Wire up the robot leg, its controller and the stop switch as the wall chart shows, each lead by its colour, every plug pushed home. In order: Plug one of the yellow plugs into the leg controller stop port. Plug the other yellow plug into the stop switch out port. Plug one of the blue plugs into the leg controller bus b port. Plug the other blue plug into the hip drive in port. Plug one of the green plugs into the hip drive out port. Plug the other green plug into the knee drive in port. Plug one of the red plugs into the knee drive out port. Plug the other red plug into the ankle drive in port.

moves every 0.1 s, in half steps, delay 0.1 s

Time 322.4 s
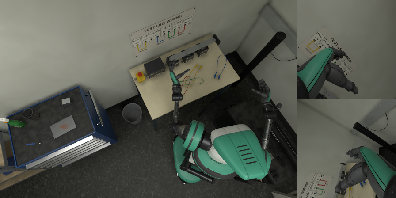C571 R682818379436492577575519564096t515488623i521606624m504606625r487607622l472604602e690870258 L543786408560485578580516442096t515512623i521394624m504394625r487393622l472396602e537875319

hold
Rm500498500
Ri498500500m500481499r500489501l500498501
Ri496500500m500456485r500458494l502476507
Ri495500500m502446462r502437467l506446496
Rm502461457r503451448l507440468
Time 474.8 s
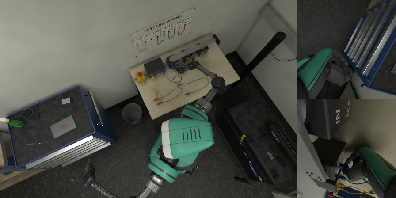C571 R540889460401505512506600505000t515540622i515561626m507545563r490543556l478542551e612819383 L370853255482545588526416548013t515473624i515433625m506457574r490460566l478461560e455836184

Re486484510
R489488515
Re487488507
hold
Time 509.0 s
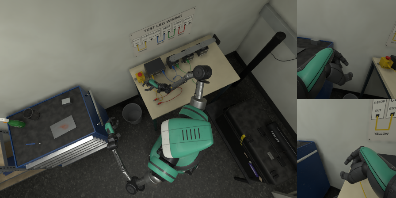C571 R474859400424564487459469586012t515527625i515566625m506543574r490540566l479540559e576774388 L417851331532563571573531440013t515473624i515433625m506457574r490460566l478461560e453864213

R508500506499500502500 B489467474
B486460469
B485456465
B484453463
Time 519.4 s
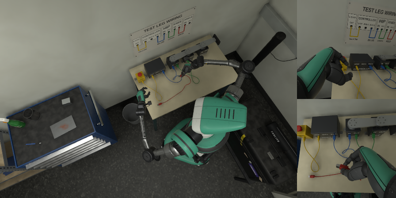C571 R554846421454572449494555583000t518536624i517558626m507545563r490543556l478542551e662808408 L481851389549563560555531422013t515473624i515433625m506457574r490460566l478461560e483864265

R551486533485522498500
R527492516491512498500
hold
Rt503518493i502482493
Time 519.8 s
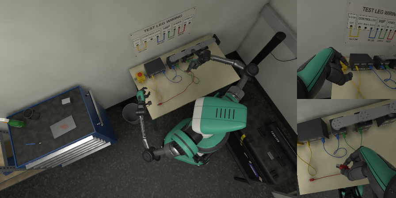C571 R564843427446567449507564577000t518536624i517558626m507545563r490543556l478542551e668811404 L481851389549563560555531422013t515473624i515433625m506457574r490460566l478461560e483864265

Rt502511496i500489496m500501499r500501499
Rt502511496
hold
R502500501
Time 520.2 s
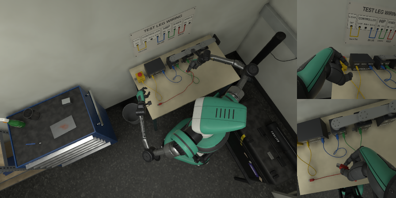C571 R564843427446567449507564577001t519536624i516558626m507545562r490543556l478542551e668811404 L481851389549563560555531422013t515473624i515433625m506457574r490460566l478461560e483864265

R517496512494508501500
R537492524486520501500
R548492529482528502500
R548496529483528504500
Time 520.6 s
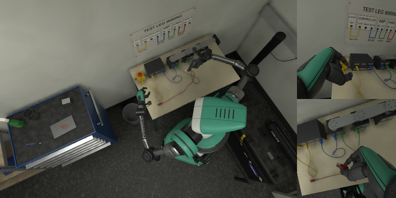C571 R567842430443565450512567573001t519536624i516558626m507546562r490543555l478542551e670812403 L481851389549563560555531422013t515473624i515433625m506457574r490460566l478461560e483864265

R544500528483530504500
R538504528483530504500
R533510527483530504500
R533514525483530506500t499511496
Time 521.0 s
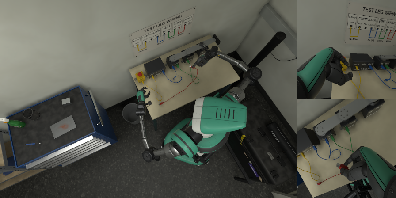C571 R576842436431557455524576560001t519536624i516558626m507546562r490543555l478542551e675816398 L481851389549563560555531422013t515473624i515433625m506457574r490460566l478461560e483864265

R530520523485530508500
R529526524485530508500
R525534527485530508500e513522478
R523542527486530510500
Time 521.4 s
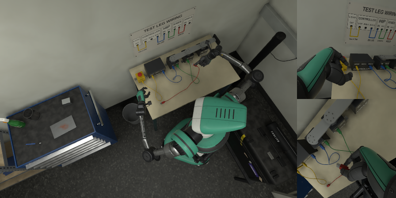C571 R582845442419548465530584545001t518535624i516558625m507546562r490543555l478542551e678819394 L481851389549563560555531422013t515473624i515433625m506457574r490460566l478461560e483864265

R522548530488528511500
R524556529488528511500
R524564531487530514500
R523572536487530514500t500513496i502488496
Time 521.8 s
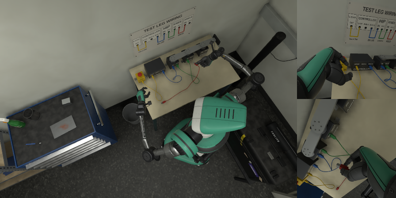C571 R586855449410539478531590530001t518535624i516558625m507546562r490543555l478542551e681822390 L481851389549563560555531422013t515473624i515433625m506457574r490460566l478461560e483864265

R522580538487530515500t500515495i503485495
R522586540488530517500t500518494i503482493
R520588540488532519500t500520493i503480492
R518586541490530519500t501522491i504478490
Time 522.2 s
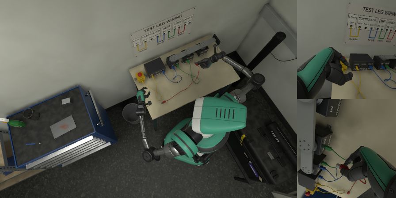C571 R590870457404526495525596515001t518536624i516558626m507546562r490543555l478542551e682823388 L481851389549563560555531422013t515473624i515433625m506457574r490460566l478461560e483864265

R512576540493524514500t501524490i505475489e482488527
R507564537496516509500e476482537
R496546534499510504500e470484538
R490532527
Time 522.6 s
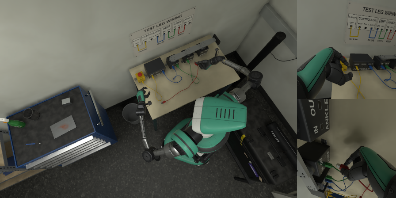C571 R593886467402516510516599506000t518536624i516558625m507546562r490543555l478542551e679821393 L481851389549563560555531422013t515473624i515433625m506457574r490460566l478461560e483864265

R485516522
R487508515500500500500t501523491i505477490
R490502511t500515495i503484494
Rt499511497i502489496
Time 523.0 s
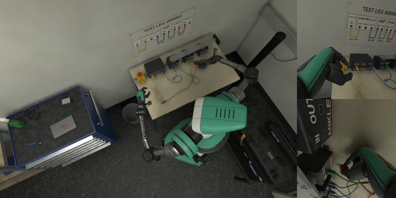C571 R590890471402515512516599505001t518536624i516558625m507546562r490543555l478542551e674820399 L481851389549563560555531422013t515473624i515433625m506457574r490460566l478461560e483864265

hold
Rt499512496
hold
hold
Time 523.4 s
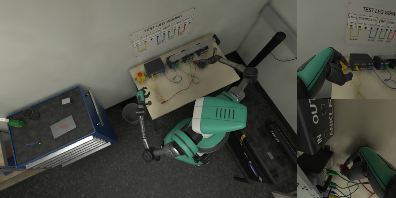C571 R590891472402515512516599505001t518535625i516558625m507546562r490543555l478542551e673820400 L481851389549563560555531422013t515473624i515433625m506457574r490460566l478461560e483864265

R497498505501500504500
R495496512504498507500
R493496514504498507500
R493496514504498507500
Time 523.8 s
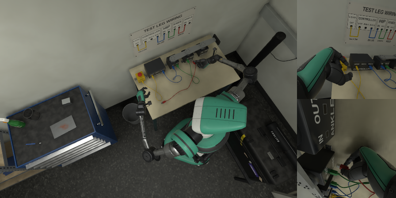C571 R589890473401513511513599506001t517536625i516559626m507546562r490543555l478542551e672820401 L481851389549563560555531422013t515473624i515433625m506457574r490460566l478461560e483864265

R493496514504500509500
R495498512504500509500
R498498507
R499498502
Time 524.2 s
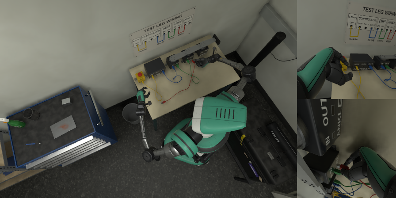C571 R588890476401507511508599509001t517536625i516559626m507546562r490543555l478542551e670820403 L481851389549563560555531422013t515473624i515433625m506457574r490460566l478461560e483864265

hold
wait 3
R500500498
hold
hold
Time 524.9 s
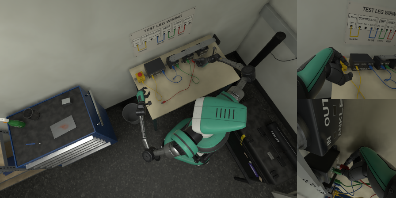C571 R588889476401506511507599509001t517536625i516559626m507546562r490543555l478542551e670820403 L481851389549563560555531422013t515473624i515433625m506457574r490460566l478461560e483864265

hold
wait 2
R499498504498498500500
R500498508496500499500
R498498509496500499500
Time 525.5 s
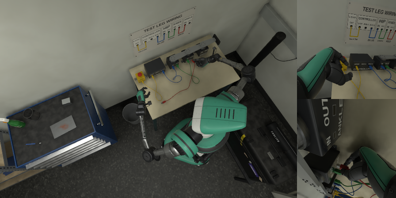C571 R587889476401506510507599509001t517536625i516559626m507546562r490543555l478542551e670820403 L481851389549563560555531422013t515473624i515433625m506457574r490460566l478461560e483864265

R498500507
R496500507
R498500507
R497498505
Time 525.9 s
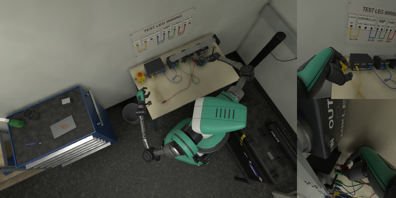C571 R587890478401507510507599507001t517536625i516559626m507546562r490543555l478542551e668820404 L481851389549563560555531422013t515473624i515433625m506457574r490460566l478461560e483864265

R499498502
hold
Rt502514495i503485495
Rt502516494i503483493
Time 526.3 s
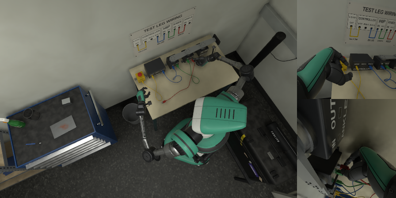C571 R587889478401507510507599507001t517536624i516559626m507546562r490543555l478542551e667820405 L481851389549563560555531422013t515473624i515433625m506457574r490460566l478461560e483864265

Rt502519493i503480492
Rt503521492i504478491
Rt502517494i503482493
Rt502520492i504480491
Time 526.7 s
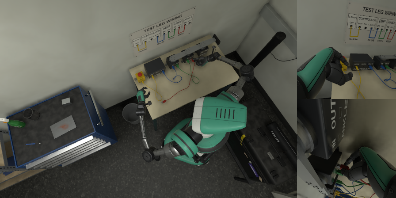C571 R587889478401507510507599507001t517536624i516558625m507546562r490543555l478542551e667820405 L481851389549563560555531422013t515473624i515433625m506457574r490460566l478461560e483864265

Rt502522491i504478490
Rt503524490i505476489
Ri503474488
hold
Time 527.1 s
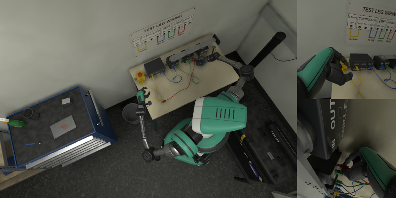C571 R587890478401507510507599507000t517537624i518558625m507546562r490543555l478542551e667820405 L481851389549563560555531422013t515473624i515433625m506457574r490460566l478461560e483864265

Rt502522491i504478490
Rt503524490i505475489
R499498502t504531485i506469484
R494494508t504532484i506467482
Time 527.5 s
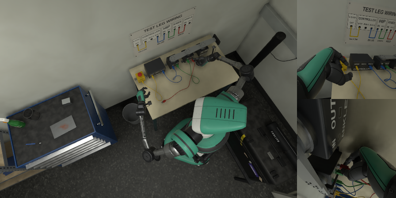C571 R587889478401507510507599507000t517537624i517558625m507546562r490543555l478542551e667820405 L481851389549563560555531422013t515473624i515433625m506457574r490460566l478461560e483864265

R493494512t503529486i506470485
R489494515t504532484i507467483
R489494515
R488490517
